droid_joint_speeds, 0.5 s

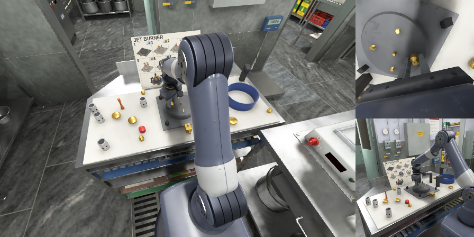R joints -4 41 78 0 61 150, 557 35 70, 0 1 -100, -55 83 0, 24. Torso joints 479. Base. Head -14 52. Camera 14 136 647, 60 -15 -79, -24 -97 0

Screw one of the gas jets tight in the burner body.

[-0.01, -0.01, 0.02, -0.01, -0.02, 0.38, 0.64, 0.000, 0.000, 0.000, 0.000, 0.00, 0.00]
